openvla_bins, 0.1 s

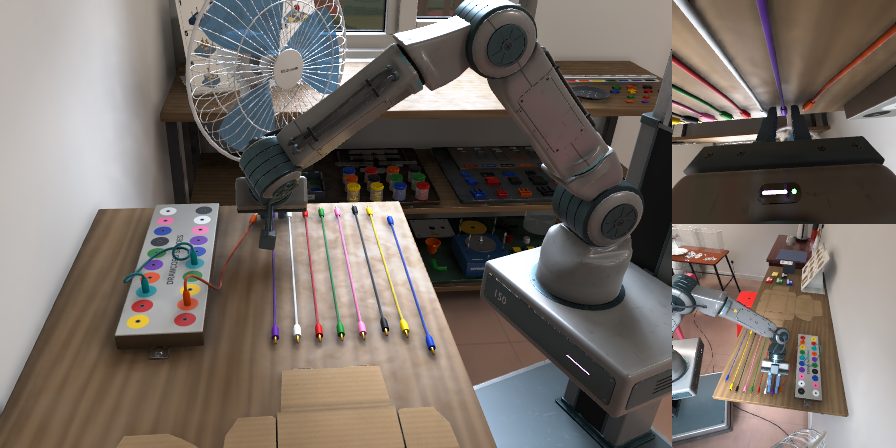R -111 -21 1091, -9 26 96, -99 3 -10, 19. Camera 545, 2 -87 -50

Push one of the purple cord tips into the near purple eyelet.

128 128 128 128 128 127 45
